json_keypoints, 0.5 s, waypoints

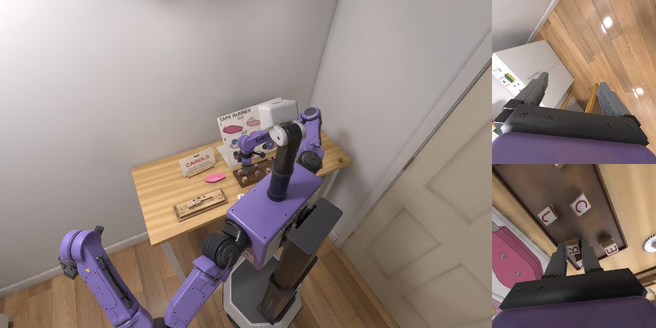R 405 -247 35, 0 0 -100, -73 68 0, 30. L 359 589 285, 26 31 -91, -88 -32 -36, 94. Base. Camera -181 445 1142, 42 -50 -76, -73 -68 4
{"right": {"points": [405.4, -246.2, 154.6, 423.8, -263.8, 34.6, 386.8, -229.5, 34.5]}, "left": {"points": [327.3, 551.3, 395.0, 308.9, 570.2, 264.8, 408.7, 606.8, 305.9]}, "base": [0.0, 0.0, 0.000]}

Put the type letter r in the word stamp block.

{"right": {"points": [405.5, -246.2, 162.6, 413.0, -253.6, 42.7, 398.0, -239.7, 42.6]}, "left": {"points": [327.2, 551.2, 394.9, 308.7, 570.2, 264.7, 408.6, 606.8, 305.8]}, "base": [-0.1, 0.0, 0.000]}
